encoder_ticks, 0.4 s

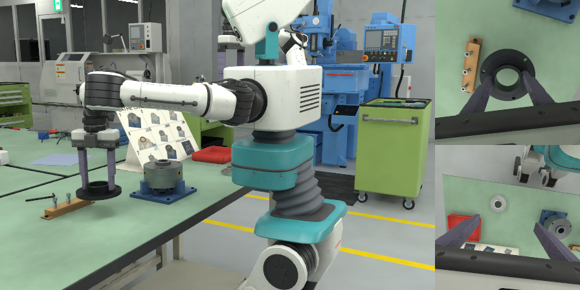R joints 144 55 -101 107 -49 112 -122, 326 -259 1172, 0 0 -100, 0 100 0, 128. L joints 103 55 -107 99 -84 83 -24, 473 298 889, 0 0 -100, -92 -39 0, 70. Torso joints 323. Base. Camera -457 1191 1256, 49 -85 -20, -86 -50 0
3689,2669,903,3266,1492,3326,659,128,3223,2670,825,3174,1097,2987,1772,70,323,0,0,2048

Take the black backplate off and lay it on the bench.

3691,2670,904,3265,1493,3328,659,128,3167,2658,788,3168,1055,2908,1782,60,322,0,0,2048
